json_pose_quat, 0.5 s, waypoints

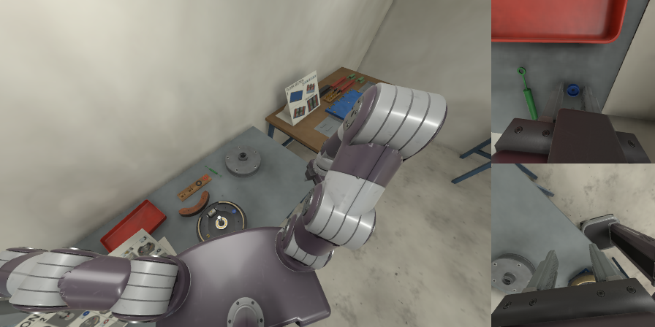R 262 -358 312, 0 -1 -100, -100 8 0, 54. L 212 622 18, 0 0 -100, -86 -51 0, 33. Base. Camera 12 -16 910, 57 -15 -81, -25 -97 0
{"right": {"position": [0.262, -0.358, 0.312], "rotation": [0.002, 0.679, -0.734, 0.002], "gripper": 0.054}, "left": {"position": [0.212, 0.622, 0.018], "rotation": [0.001, -0.868, 0.496, -0.001], "gripper": 0.033}, "base": [0.000, 0.000, 0.000]}

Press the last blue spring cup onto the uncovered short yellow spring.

{"right": {"position": [0.262, -0.359, 0.312], "rotation": [0.001, 0.679, -0.734, 0.002]}, "left": {"position": [0.212, 0.621, 0.016], "gripper": 0.008}}
